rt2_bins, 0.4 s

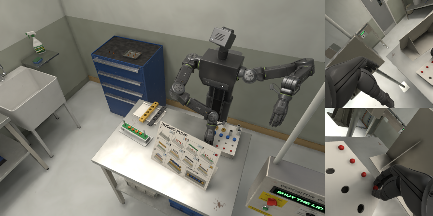R 468 123 963, 0 0 -100, 97 25 -1, 10, tips 13 27 105, 20 50 105, 6 50 105, -8 33 56, -18 33 50. L 391 413 1303, 0 0 -100, -100 0 0, 81, tips 13 10 103, 18 -89 104, 3 -90 105, -11 -90 102, -24 -88 86. Base. Camera 1322 306 2197, -58 -38 -72, -50 87 -5

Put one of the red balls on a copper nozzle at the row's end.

0 128 128 131 128 128 128 255 129 131 126 127 127 127 128 127 127 128 128 125 128 128 126 128 128 128 128 128 128 0 128 128 128 128 128 128 128 128 128 128 128 128 128 128 128 128 128 128
